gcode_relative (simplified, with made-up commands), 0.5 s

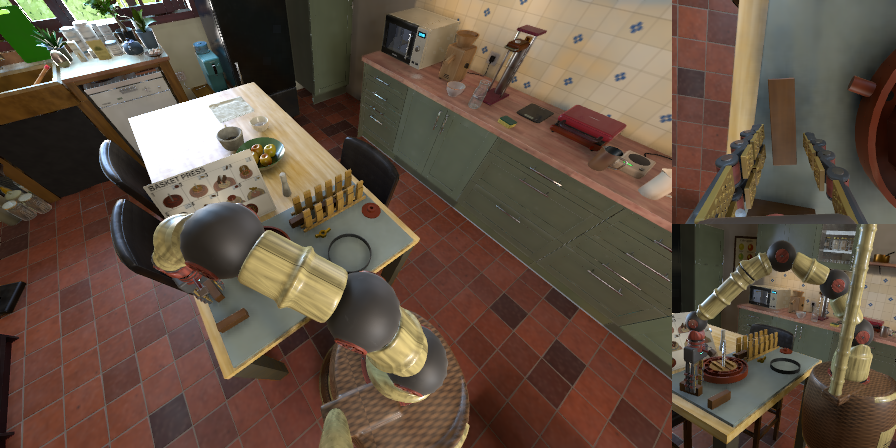R 456 505 62, 0 1 -100, 47 -88 -1, 46. Base. Camera 46 176 910, 53 -19 -82, -33 -94 1

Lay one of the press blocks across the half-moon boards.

G91 G1 X-0.3 Y0.4 Z-0.5 A0.0 B0.0 C0.0 S0.8
